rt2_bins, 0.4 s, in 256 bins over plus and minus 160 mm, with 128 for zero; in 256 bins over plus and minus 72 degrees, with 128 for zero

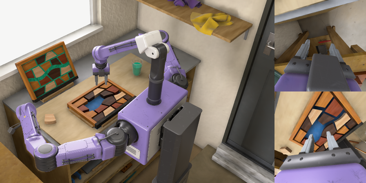R 505 -159 158, 1 0 -100, -71 -71 0, 43. L 525 350 79, 0 0 -100, -88 47 0, 70. Base. Camera -547 1013 1457, 42 -63 -65, -80 -60 5

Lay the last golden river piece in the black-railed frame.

0 128 127 128 128 128 128 137 129 127 128 128 128 128 66 129 128 111
